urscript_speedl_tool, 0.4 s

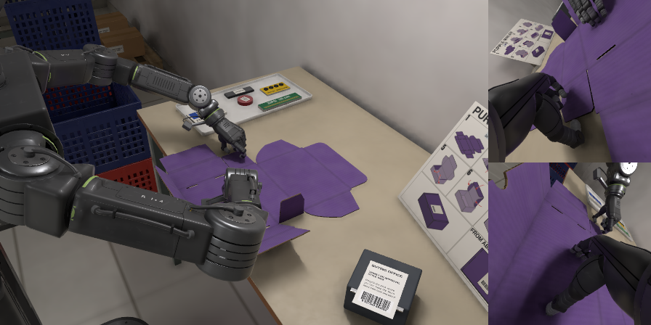R -57 791 837, 0 100 3, -19 -3 98, 81, tips 12 -13 102, 17 90 104, 3 91 103, -11 92 101, -24 90 85. L -50 801 1090, 22 98 1, -72 16 67, 28, tips 13 -12 90, 13 -68 91, 5 -37 63, -8 -34 56, -17 -33 50. Base. Camera 802, -2 60 80, 100 3 0

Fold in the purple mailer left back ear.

speedl(in_tool([0.001, 0.001, 0.011, 0.00, 0.00, 0.00]), a=5) # right
rq_move(17) # right
set_thumb([0.000, 0.002, 0.001]) # right
set_index([0.000, -0.004, 0.001]) # right
set_middle([0.000, -0.003, 0.001]) # right
set_ring([0.000, 0.000, 0.000]) # right
set_little([0.000, 0.000, 0.000]) # right
speedl(in_tool([0.010, -0.029, -0.003, 0.19, 0.00, -0.02]), a=5) # left
rq_move(165) # left
set_thumb([0.000, 0.000, 0.000]) # left
set_index([0.000, 0.000, 0.000]) # left
set_middle([0.000, 0.000, 0.000]) # left
set_ring([0.000, 0.000, 0.000]) # left
set_little([0.000, 0.000, 0.000]) # left
set_base([0.000, 0.000, 0.002])
